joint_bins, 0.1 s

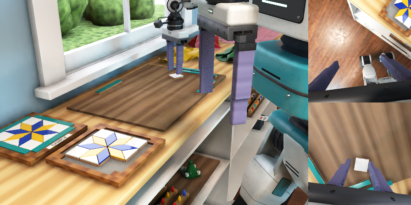R joints 91 119 -107 101 -93 74 -33, 191 -623 52, 1 1 -100, 28 -96 -1, 54. L joints 102 49 -80 125 108 -101 78, 340 180 252, 0 0 -100, 0 -100 0, 128. Torso joints 336. Base. Camera 571 701 485, -20 -90 -39, -97 22 -2

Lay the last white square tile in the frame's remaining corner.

127 127 127 126 128 127 128 108 128 128 128 128 128 128 128 255 128 128 128 128
